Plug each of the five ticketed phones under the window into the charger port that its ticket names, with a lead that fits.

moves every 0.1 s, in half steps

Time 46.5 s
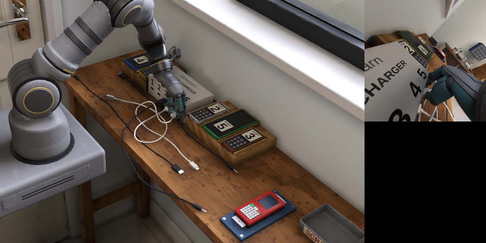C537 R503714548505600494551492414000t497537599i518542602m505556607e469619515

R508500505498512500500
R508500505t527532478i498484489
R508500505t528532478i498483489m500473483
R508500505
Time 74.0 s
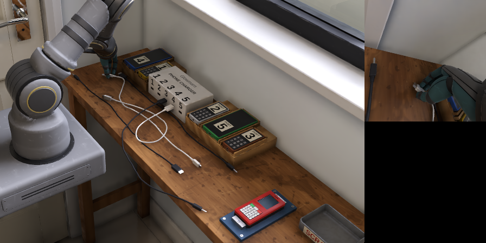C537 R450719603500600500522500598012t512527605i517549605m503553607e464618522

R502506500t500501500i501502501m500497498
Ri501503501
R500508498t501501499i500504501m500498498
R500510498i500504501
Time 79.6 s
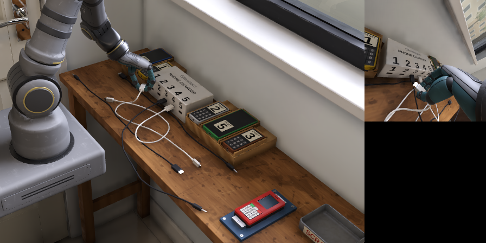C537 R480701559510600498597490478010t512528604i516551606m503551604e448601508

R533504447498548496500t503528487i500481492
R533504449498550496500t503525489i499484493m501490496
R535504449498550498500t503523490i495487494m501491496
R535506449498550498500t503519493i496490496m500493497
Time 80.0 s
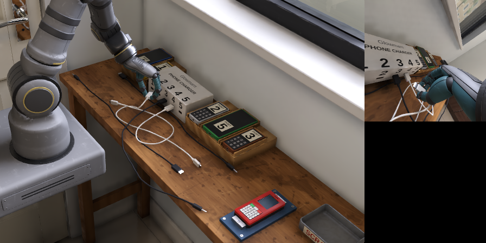C537 R485702550510599494587488452010t512528604i519550605m504551605e450602509

R535510447496548498500t503515495i498492497m500495498
R535516451496548498500t503513496i499493498
R532526457496548496500t503512496m500495498
R529538469498546498500
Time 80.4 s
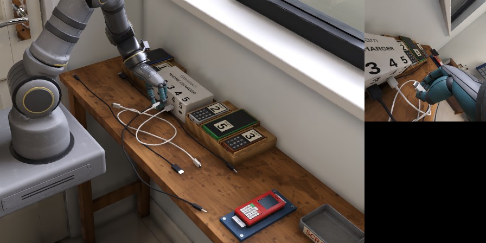C537 R490705542510599490571486431011t513527604i518551606m504551605e455605510

R526546482498538498500t502515495i499490497m500494498
R524550496498528498500t501518493i500487495m500493497
R523542508498516498500t501520492i500485494
R523530512i499486495
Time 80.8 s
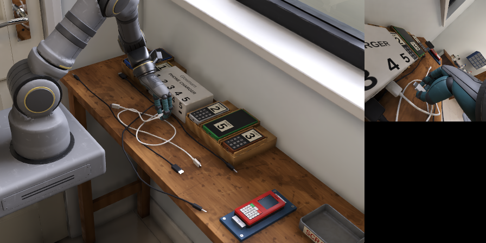C537 R494713542509599487559484421010t513528604i519551606m503551604e463612514

R519516512500502500500
R511508507
hold
Rt501519493i500487495
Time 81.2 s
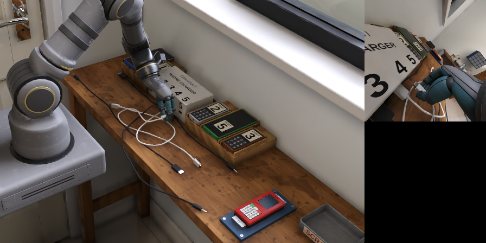C537 R496714543509599487559484421010t513528604i517551606m503551604e465615516

hold
Rt501517494
R502500500t501516494i500489496m501494497
R510500505500498498500
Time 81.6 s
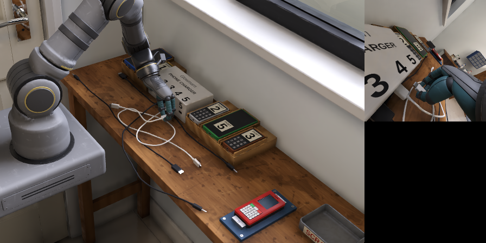C537 R496714543509599487559484421011t513527604i518551606m503550604e465615516

R515500510500494496500t501516495m501495498
R521498512501490494500t501518494i499488496m500494498
R523498514501488494500t502521492i499487495m500493497
R521498512
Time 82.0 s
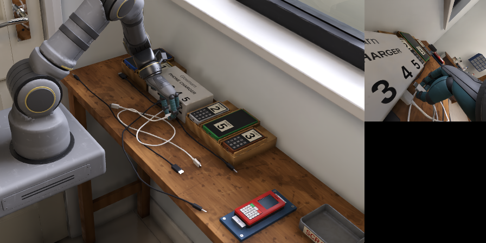C537 R499714545512598488562483424011t513527604i518551606m503551604e465616516

R515500510t502519493i499488496
R510500505500498498500t501518494i499489496m501494498
Rt501517494
hold
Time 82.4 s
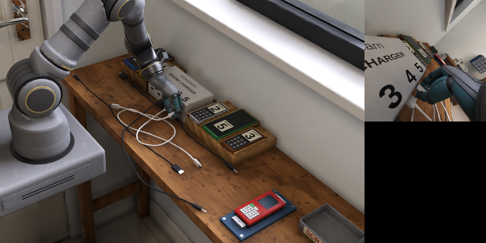C537 R501714546513598488563482424011t513527604i518551606m504551605e465616517

Rt501515495i499490497
Rt501514495i499491497m500495497
Rt501513496m500495498
Ri500492497
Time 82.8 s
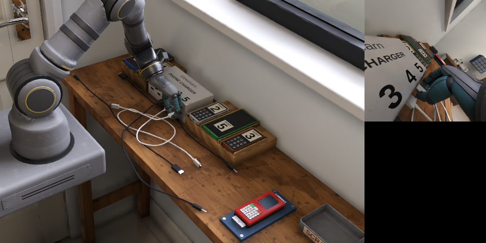C537 R501714546513598488563482424011t513527604i517551606m504551604e465616517

Rt501515495i500490497
R502500500t501516495
R504500500498502500500
R504500502t501515495
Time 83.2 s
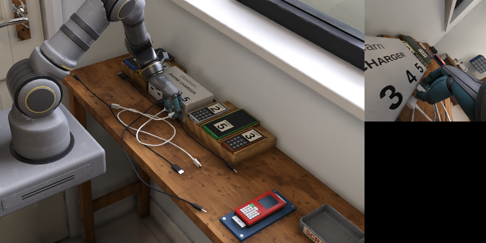C537 R501714546514598488563482424011t513527605i518551606m504551605e465616517

R506500503t501513496i499491497
R506500503t501511496i500493497m500496498
R506498503t501510497i500493498
R506498503i500494498
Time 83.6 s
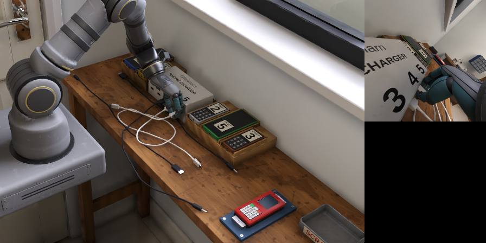C537 R502714547513598487562481424011t513527604i518551606m504551605e466617518

R506498503t501515495i499491497m500495498
R506500503t502520493i499488495m500493497
hold
Ri499488496
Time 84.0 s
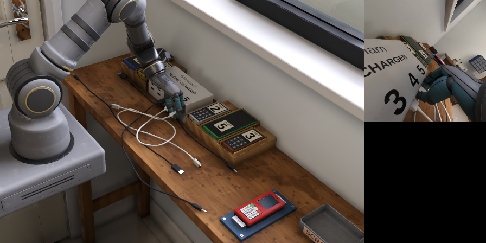C537 R502714547513598487562481424011t512527604i518551605m504551604e466617518

Rt504521492i499487496m500492497
Ri499487495
hold
Rt504518494i500489496m500494497
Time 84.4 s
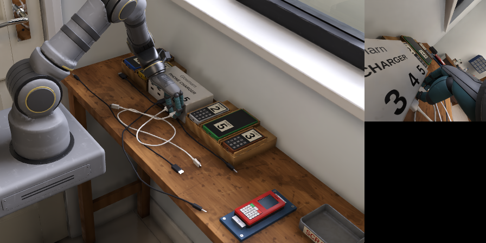C537 R502714547513598487562481424010t512527604i517550606m503551605e466617518

R502500500502500500500t503516495i500491497
R504500500504500500500t503515495i500492497m500495498
R504500500506500503500t503514496
R504500500508500505500t503513496i500493498m501496498
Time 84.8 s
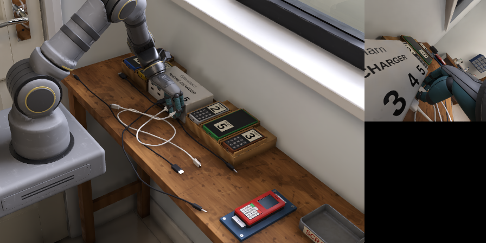C537 R502714547513598488562483424011t512527605i517551605m503551605e466617517

R504498500508500505500
R506498501508500505500
R506500501508500505500t503514495i500492497m500495498
R506500503504500502500t504516495i500491497
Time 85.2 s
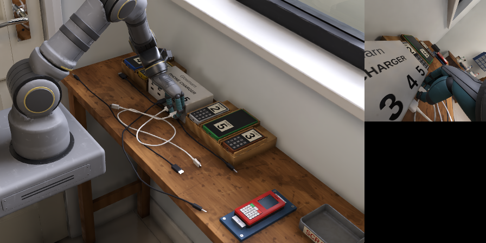C537 R503714547510599493563488423011t512527604i518551606m503551604e466616515

R504500502500500500500m500494498
R504500504496498498500t505520493i499489496m500493497
hold
Rt505519493
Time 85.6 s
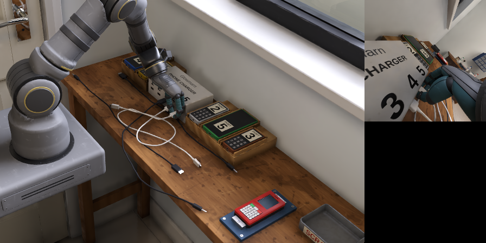C537 R503714547511599491563487423011t512527604i517551606m503551604e466616516

Rt505518493
R504500502500500498500
Rt504517494i500490496
Rt505518493i500489496
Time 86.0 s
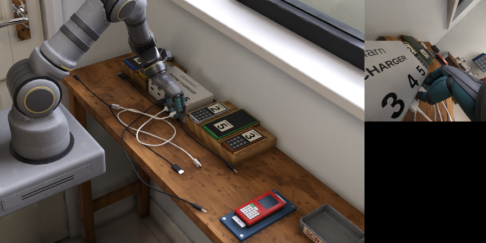C537 R503714547511599491563486424011t512527604i517551606m503551604e466616516

Rt505520492i500488495m501493497
Rt505522491i499486495m501492497
R504500502500504500500t507534482i499478490m501488494
R506500505500510500500t509542473i498472485m501484492
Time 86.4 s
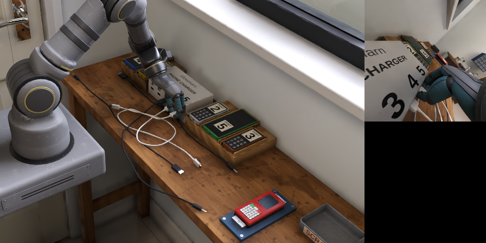C537 R502714547511599491562486423010t512528604i516550605m502550604e466616516

R506500505500514500500t509542472i499471484
R508500505500516500500
R508500505500514498500
R510500505500514498500
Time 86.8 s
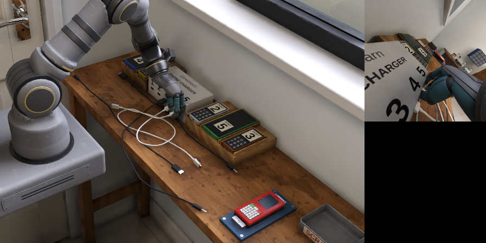C537 R503714548511599489556485418009t512528604i517550605m500550604e467618517

R509500507500514498500
R511502507500514500500
hold
hold
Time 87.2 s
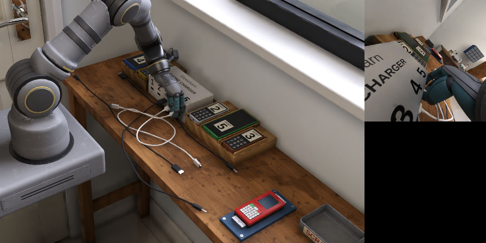C537 R503714548510599488550485415009t510528604i518550605m500551604e468620518

Rm505483491
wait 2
R508500505502498498500t512543471m505483490
R508500505502494498500t512543470i499471483m505482490
R508500505500488498500
